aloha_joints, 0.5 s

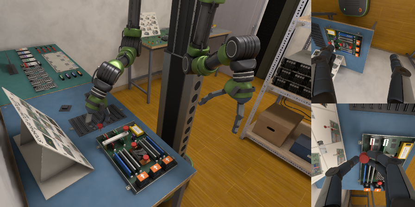R joints -36 10 87 -23 -63 -143, 512 41 142, 0 -1 -100, -100 -6 0, 16, tips 0 -17 145, 12 17 146, -12 16 147. L joints 57 -14 141 -5 -101 -146, 258 434 304, 18 -26 -95, 4 97 -25, 126, tips 0 75 146, 12 -74 147, -12 -74 146. Torso joints 827. Base. Camera 814 629 702, -61 -55 -57, -70 71 7
[0.992, -0.245, 2.469, -0.091, -1.755, -2.553, 1.00, 0.000, 0.075, 0.146, 0.012, -0.074, 0.147, -0.012, -0.074, 0.146, -0.623, 0.166, 1.514, -0.403, -1.100, -2.502, 0.13, 0.000, -0.017, 0.145, 0.012, 0.017, 0.146, -0.012, 0.016, 0.147, 0.827, 0.000, 0.000, 0.000]

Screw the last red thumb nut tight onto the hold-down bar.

[0.994, -0.245, 2.469, -0.089, -1.755, -2.554, 1.00, 0.000, 0.075, 0.146, 0.012, -0.074, 0.146, -0.012, -0.074, 0.146, -0.664, 0.209, 1.377, -0.372, -0.982, -2.547, 0.01, 0.000, -0.010, 0.143, 0.012, 0.011, 0.144, -0.012, 0.009, 0.145, 0.827, 0.000, 0.000, 0.000]
